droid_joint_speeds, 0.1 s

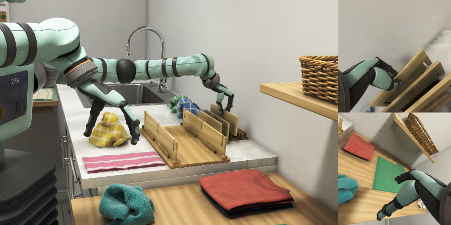R joints 108 76 -75 126 -131 95 -131, 463 -167 203, 0 0 -100, 100 0 0, 81, tips 13 -10 103, 18 89 104, 3 90 105. L joints 63 67 -37 65 78 -86 67, 635 502 90, 0 0 -100, -84 -54 0, 0, tips 12 -33 104, 17 -45 105, 1 -45 105. Torso joints 240. Base. Camera 721 -806 443, -21 94 -27, 97 23 3

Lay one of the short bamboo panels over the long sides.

[0.00, 0.00, 0.00, 0.00, 0.00, 0.00, 0.00, 0.00, 0.000, 0.000, 0.000, 0.000, 0.000, 0.000, 0.000, 0.000, 0.000, 0.15, 0.03, 0.03, -0.02, 0.11, -0.19, 0.00, 1.00, 0.000, 0.000, 0.000, 0.000, 0.000, 0.000, 0.000, 0.000, 0.000, 0.000, 0.000, 0.000, 0.00]
